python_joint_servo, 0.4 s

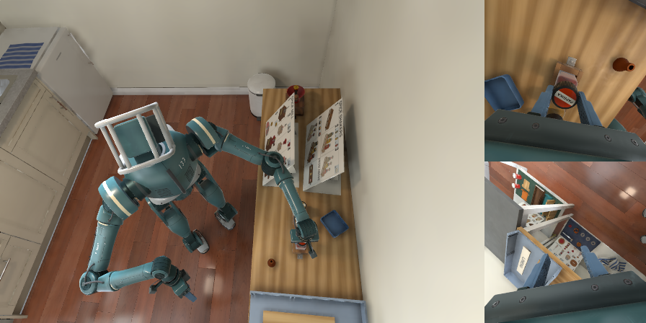R joints 54 54 -53 123 -126 93 145, 466 -228 993, 44 0 -90, -90 -2 -44, 60. L joints 78 28 -78 50 -102 88 -17, 614 266 929, 0 0 -100, -62 -78 0, 45. Torso joints 430. Base. Camera 734 -23 2192, -42 24 -87, 64 76 -10
right.servo_j([0.945, 0.939, -0.923, 2.146, -2.204, 1.618, 2.539])
right.gripper.move(0.060)
left.servo_j([1.361, 0.488, -1.353, 0.877, -1.788, 1.542, -0.303])
left.gripper.move(0.045)
torso.move(0.430)
base.move(0.000, 0.000, 0.000)

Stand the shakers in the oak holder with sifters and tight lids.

right.servo_j([0.946, 0.937, -0.924, 2.144, -2.204, 1.619, 2.538])
left.servo_j([1.373, 0.496, -1.397, 0.884, -1.758, 1.515, -1.249])
left.gripper.move(0.035)
